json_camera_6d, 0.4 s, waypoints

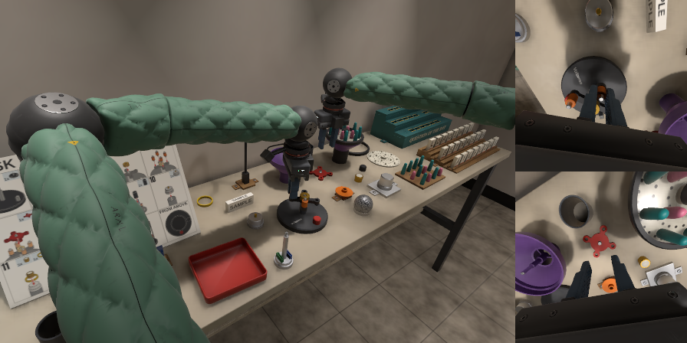R 235 -93 1029, -3 84 54, 93 -17 33, 33. L 99 58 855, -2 85 53, -13 -53 84, 14. Camera 587, 4 -84 -54
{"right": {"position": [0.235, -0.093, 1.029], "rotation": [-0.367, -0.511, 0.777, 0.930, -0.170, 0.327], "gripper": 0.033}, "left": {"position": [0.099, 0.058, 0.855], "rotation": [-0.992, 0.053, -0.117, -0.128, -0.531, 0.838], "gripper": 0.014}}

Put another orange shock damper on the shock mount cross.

{"right": {"position": [0.235, -0.093, 1.029], "rotation": [-0.367, -0.511, 0.777, 0.929, -0.170, 0.328], "gripper": 0.033}, "left": {"position": [0.099, 0.059, 0.856], "rotation": [-0.993, 0.048, -0.111, -0.119, -0.530, 0.840], "gripper": 0.029}}
